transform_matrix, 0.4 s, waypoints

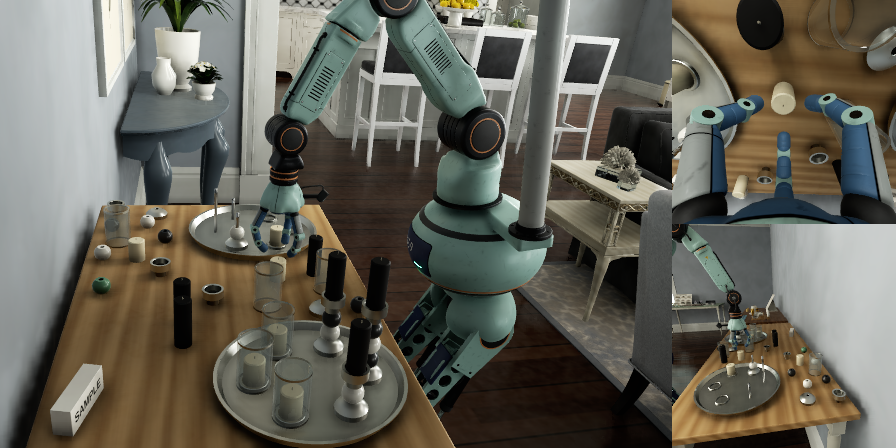R 413 62 86, -1 -1 -100, 44 90 -1, 54, tips 0 -35 147, 30 18 147, -30 17 146. Base. Camera 602 1236 650, -24 -89 -39, -97 22 9
matrix: -0.896 0.443 -0.006 0.413 0.443 0.896 -0.005 0.062 0.003 -0.007 -1.000 0.086; gripper: 0.054; thumb: 0.000 -0.035 0.147; index: 0.030 0.018 0.147; middle: -0.030 0.017 0.146
base: 0.000 0.000 0.000

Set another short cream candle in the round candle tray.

matrix: -0.897 0.443 -0.005 0.416 0.443 0.897 -0.005 0.062 0.002 -0.006 -1.000 0.052
